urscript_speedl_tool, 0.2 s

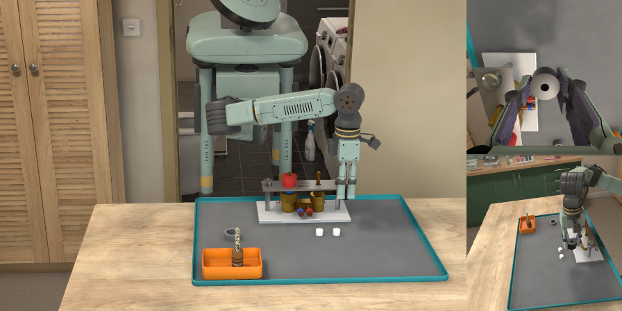R 289 763 1615, 0 100 -1, 3 -1 -100, 37. Base. Camera 879, 0 38 92, 100 0 0

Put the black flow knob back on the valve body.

speedl(in_tool([-0.097, -0.133, -0.133, 0.00, 0.00, 0.00]), a=5)
rq_move(255)
set_base([0.000, 0.000, 0.00])
